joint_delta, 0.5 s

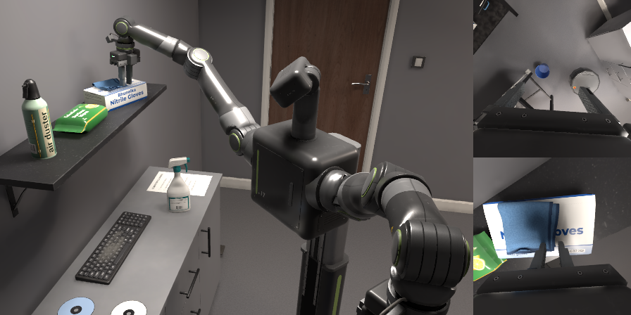R joints 0 125 46 115 -108 28, 311 -718 1443, 6 -7 -100, -92 -39 -3, 24. L joints -51 146 24 -17 103 139, 471 640 1404, 0 0 -100, 0 -100 0, 110. Torso joints 830. Camera 872 831 1920, -51 -73 -45, -82 57 2

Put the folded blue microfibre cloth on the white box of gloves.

R498500506474488498500
